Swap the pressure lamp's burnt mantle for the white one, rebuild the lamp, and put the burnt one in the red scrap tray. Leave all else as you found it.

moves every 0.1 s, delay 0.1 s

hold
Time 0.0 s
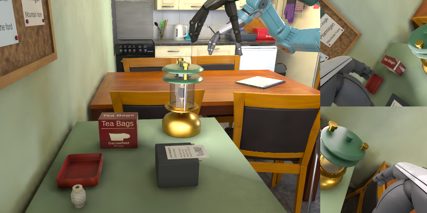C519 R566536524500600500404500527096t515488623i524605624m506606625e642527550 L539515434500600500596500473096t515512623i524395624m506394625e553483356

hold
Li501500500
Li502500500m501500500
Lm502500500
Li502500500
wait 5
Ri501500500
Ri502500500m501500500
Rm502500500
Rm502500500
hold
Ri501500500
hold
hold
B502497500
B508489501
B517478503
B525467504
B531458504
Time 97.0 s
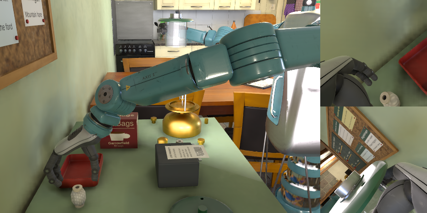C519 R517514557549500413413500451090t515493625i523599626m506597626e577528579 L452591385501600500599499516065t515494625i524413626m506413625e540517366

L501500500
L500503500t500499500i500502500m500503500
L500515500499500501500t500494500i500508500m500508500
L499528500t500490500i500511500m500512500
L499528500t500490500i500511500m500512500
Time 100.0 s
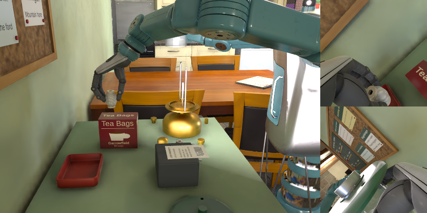C519 R517514557549500413413500451090t515493625i523599626m506597626e577528580 L464558446499600499600501506026t515476624i524436625m506435625e532500387

L533484545500502499500e499485524
L537487543500503499500e500487522
L540491541500503500500e501488521
L542494539500503500500e501489524
L545496536e502489524
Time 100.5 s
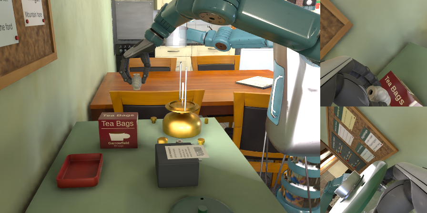C519 R517514557549500413413500451090t515493625i523599626m506597626e577528579 L483551470499600500600501501026t515476624i524436625m506435625e532492400

L548498534500502499500
L548500533500503499500
L548500534500503500500
L547500533500502500500
L546500532500502500500e508492535
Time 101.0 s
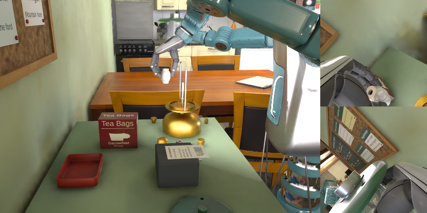C519 R517514557549500413413500451090t515493625i523599626m506597626e577528580 L508550488499600500600501497026t515476624i524436625m506435625e533488413

L538501526500502499500e508493529
L527500518
L514500509
Rt501529503
hold
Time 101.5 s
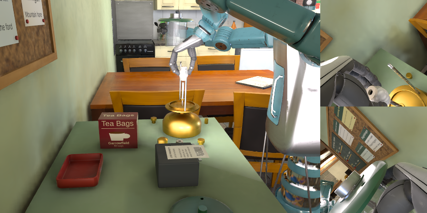C519 R517514557549500413413500451090t515493625i523599626m506597626e577528579 L522551498500600499600500495026t515476624i524436625m506435625e536485426

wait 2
L499501500
L499502500
L499505500
L500508500
L501507500
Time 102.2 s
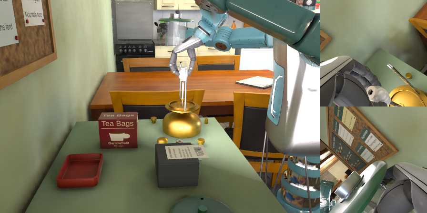C519 R517514557549500413413500451090t514493625i523599626m506597626e577528579 L522552498500600500600500495026t515476624i524436625m506435625e535486426

hold
L500500500
hold
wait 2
L500511500
L500523500
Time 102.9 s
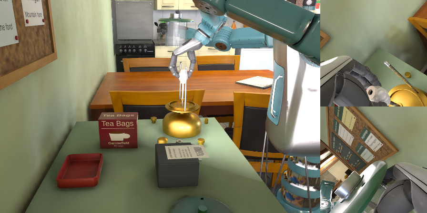C519 R517514557549500413413500451090t514493625i523599626m506597626e577528579 L522554498500600500600500495026t515476624i524436625m506435625e535487427

L500530500
Rt503529503 L500530500
L501524500e498509505
L501516500e499505503
L500507500
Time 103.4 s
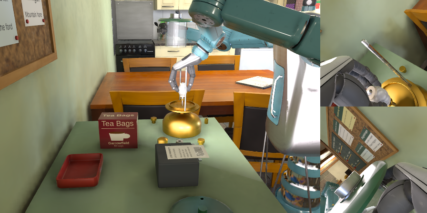C519 R517514557549500413413500451090t514493625i523599626m506597626e577528579 L522567498500600500600500495026t515476624i524436625m506435625e533494429

L500503500
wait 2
Lt500494499i500503499m500503499
Lt500501500i500501500m500501500
Li500499500m500499500
L500500500500501500500t500501500i500498500m500498500
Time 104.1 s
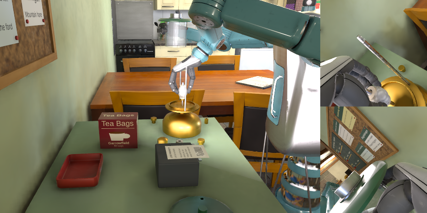C519 R517514557549500413413500451090t514493625i523599626m506597626e577528580 L522569498500600500600500495027t515477625i524436625m506435625e533495430

Lt500502500i500497500m500497500
L500497499t500503500i500497500m500497500
L500484499t500508500i500490500m500491500
L500470500t501512500i500485500m500486500
Rt504529503m499482500 L497462499500501500500t501515500i500481500m500482500
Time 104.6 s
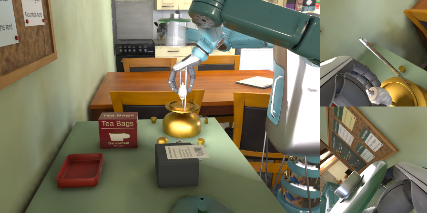C519 R517514557549500413413500451090t514493625i523599626m506597626e577528580 L522566498500600500600500494036t514481625i524431626m506430625e533493429

L490463497500504500500t501510500
L474476493500512500500e498492474
L459492489500520500500m500497500e493503466
L456510482500526500500e489515456
L464524476500529500500e489523453
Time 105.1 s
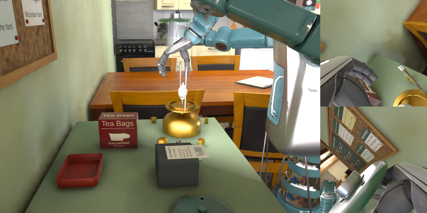C519 R517514557549500413413500451090t515493625i523599626m505597627e577528580 L512552496500600500597500478068t515495625i524412626m506412625e533488418

L480539471500530501500e492528452
L493549468501529501500
L500553468501528500500
Rt501529503m501483499 L501552468500528500500
L501553468500527500500e504524470
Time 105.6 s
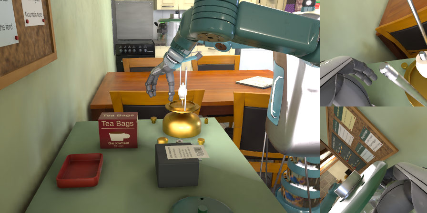C519 R517514557549500413413500451090t516493625i523599626m505597627e577528580 L502572481499600500573500432068t515495625i524412626m506412626e529503394

L501552469500526500500e504518479
L500542475500522500500e503514486
L500530482500516500500
L500515490500509500500
hold
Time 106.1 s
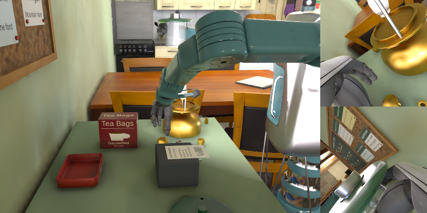C519 R517514557549500413413500451090t515493625i523599626m506597627e577528580 L502596467499600500539500408068t515495625i524412626m506412626e531513384

hold
L500500500
L500502500t500498500i500502500m500503500
L501512500t500492500i500508500m500508500
L503521499500500499500t500489500i500511500m500512500
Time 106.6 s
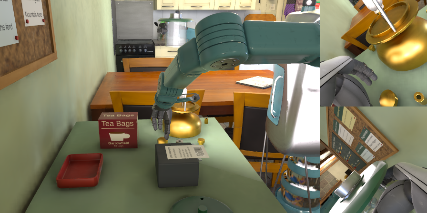C519 R517514557549500413413500451090t515493625i523599626m506597627e577528580 L502598466499600500536500407066t515494625i524413626m506413626e531514384

L502520499t500489500i500512500m500512500
L501514500t500490500i500512500m500512500
L500507500t500490500i500512500m500513500
Lt500490500i500506500m500506500
Lt500491500i500506500m500505500
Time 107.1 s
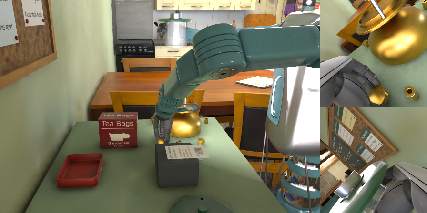C519 R517514557549500413413500451090t515493625i523599626m506597627e577528580 L503605466500600500536500407033t516479625i524431626m506431626e530519385

Lt500492498i499504499m500504498
Lt501482495i499510497m500510496
Lt502473490i498514495m500514493
Lt502473491m500513494
L501497500t503471491i498515496m499516495
L500484502500499500500
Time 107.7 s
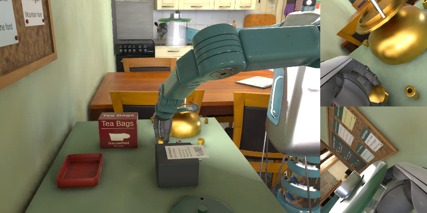C519 R517514557549500413413500451090t515493625i523599626m506597627e577528580 L503605466500600500536500407030t515477624i524433625m507432625e530519385

L500469505500496500500e501481498
L500457515500487500500m500515494
L500450525499479500500
L499446531500474500500
L498446532500472500500e496476528
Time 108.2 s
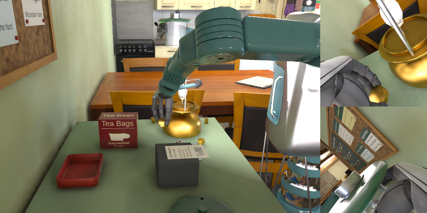C519 R517514557549500413413500451090t515493625i523599626m506597627e577528580 L503589471500600500551499414029t516478624i524434625m506433626e530511386

L499447532500472500500e497472535
L500448531500473500500e500468539
L505451531500472500500
L513456530500471500500
L530470525500471500500
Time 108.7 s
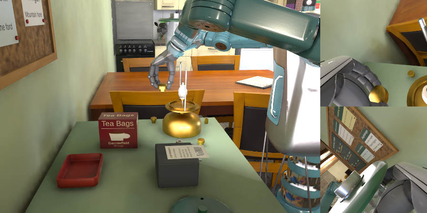C519 R517514557549500413413500451090t515493625i523599626m506597627e577528579 L504559490501600500589499455029t516478624i525434625m507433626e530496404

L543484520500472501500e512478546
L542494513499477501500
Rt501529503 L533498509499484500500
L518500504500492500500
L506500501500497500500
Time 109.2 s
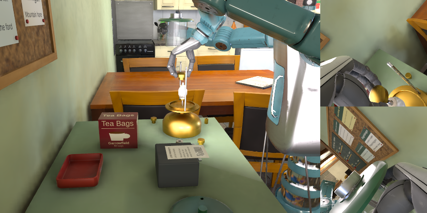C519 R517514557549500413413500451090t514493624i523599626m506597627e577528579 L522553498500600500600500493029t516478624i525434625m507433626e535487425

hold
hold
L500502500
L500505500
L501506500
